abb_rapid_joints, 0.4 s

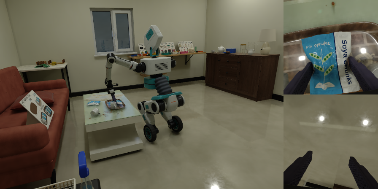R joints 85 44 -97 87 -100 115 -28, 422 -378 137, -35 -49 -80, 91 -37 -17, 90. L joints 1 117 -58 117 120 -33 67, 202 474 40, -4 -20 -98, -98 19 0, 87. Torso joints 21. Base. Camera -1614 1156 685, 83 -48 -28, -51 -86 -5
T_ROB_R: MoveAbsJ [85.1,43.9,-97.5,87.2,-100.0,115.1,-28.3], vmax, fine, tool0;
T_ROB_R: g_MoveTo 90.0;
T_ROB_L: MoveAbsJ [1.1,117.2,-57.5,117.0,120.5,-32.7,66.9], vmax, fine, tool0;
T_ROB_L: g_MoveTo 86.8;
Set_torso [20.9];
Set_base [0.0,0.0,0.0];

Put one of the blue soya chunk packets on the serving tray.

T_ROB_L: MoveAbsJ [-0.4,114.9,-57.5,115.7,118.5,-30.9,67.7], vmax, fine, tool0;
T_ROB_L: g_MoveTo 101.8;
Set_base [-0.2,0.0,0.0];
